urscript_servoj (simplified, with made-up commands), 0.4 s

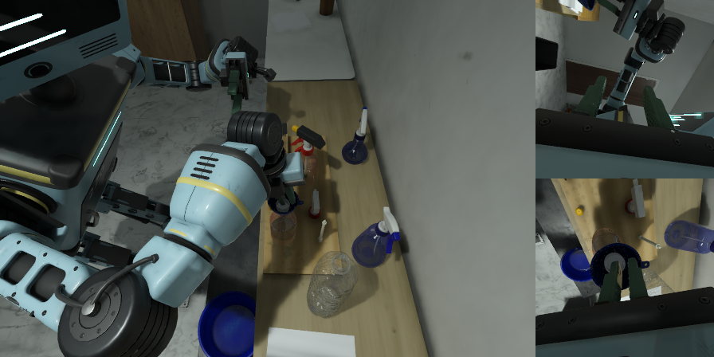R joints 134 27 -90 94 -93 89 -22, 577 -102 195, 25 0 -97, 97 0 25, 12. L joints 69 42 -20 118 -55 57 47, 452 108 295, 0 -100 0, 1 0 100, 52. Torso joints 322. Base. Camera 571 -426 720, -6 58 -81, 100 3 -5
right: servoj([2.3449, 0.4631, -1.5725, 1.6450, -1.6224, 1.5525, -0.3891])
right: rq_move(228)
left: servoj([1.2062, 0.7414, -0.3530, 2.0659, -0.9673, 0.9938, 0.8174])
left: rq_move(134)
set_torso([0.322])
set_base([0.000, 0.000, 0.0000])

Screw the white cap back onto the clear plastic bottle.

right: servoj([2.3310, 0.4682, -1.5797, 1.6546, -1.6359, 1.5403, -0.3834])
